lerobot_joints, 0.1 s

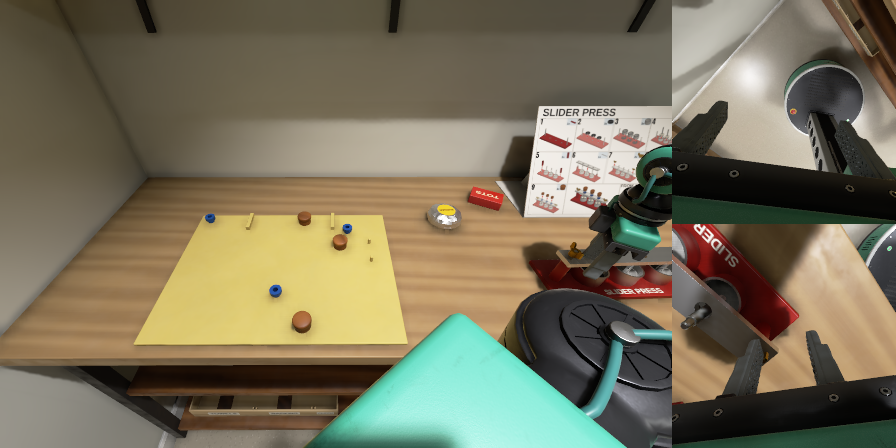R joints 86 144 -83 123 -85 91 -42, 100 -655 115, 1 -1 -100, -36 93 -1, 44. L joints 6 122 23 126 133 -93 42, 349 351 329, 0 1 -100, 0 -100 -1, 110. Torso joints 607. Base. Head -37 42. Camera 117 -52 526, 59 -45 -66, -61 -80 0
{"right_j1.pos": 85.9, "right_j2.pos": 144.0, "right_j3.pos": -83.5, "right_j4.pos": 122.9, "right_j5.pos": -85.5, "right_j6.pos": 91.0, "right_j7.pos": -42.1, "right_grip.pos": 40, "left_j1.pos": 6.5, "left_j2.pos": 121.9, "left_j3.pos": 23.1, "left_j4.pos": 125.8, "left_j5.pos": 132.8, "left_j6.pos": -92.9, "left_j7.pos": 41.7, "left_grip.pos": 100, "t1.pos": 607.5, "forward.pos": 0.0, "left.pos": 0.0, "turn_left.pos": 0.0, "pan.pos": -37.3, "tilt.pos": 41.6}

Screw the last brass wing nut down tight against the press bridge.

{"right_j1.pos": 85.9, "right_j2.pos": 142.9, "right_j3.pos": -83.5, "right_j4.pos": 125.0, "right_j5.pos": -85.5, "right_j6.pos": 90.8, "right_j7.pos": -41.0, "right_grip.pos": 40, "left_j1.pos": 6.4, "left_j2.pos": 121.8, "left_j3.pos": 23.0, "left_j4.pos": 125.9, "left_j5.pos": 132.6, "left_j6.pos": -92.7, "left_j7.pos": 41.7, "left_grip.pos": 100, "t1.pos": 609.3, "forward.pos": -0.1, "left.pos": 0.0, "turn_left.pos": 0.0, "pan.pos": -37.1, "tilt.pos": 41.6}
